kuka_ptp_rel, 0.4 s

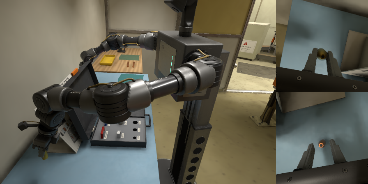R joints 85 44 -118 62 -47 27 38, 600 -415 53, 7 34 -94, 98 -21 0, 37. L joints 85 21 -95 58 -63 -8 113, 723 221 133, 33 -8 -94, -22 -98 0, 23. Torso joints 848. Base. Camera 458 786 697, -20 -86 -47, -98 21 3

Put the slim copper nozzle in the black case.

R: PTP_REL {A1 -1.43, A2 -0.99, A3 0.20, A4 -1.46, A5 0.83, A6 0.06, A7 -0.09}
L: PTP_REL {A1 -0.02, A2 -0.11, A3 -0.04, A4 -0.27, A5 0.04, A6 0.11, A7 -0.13}
L: GRIP(0.0)
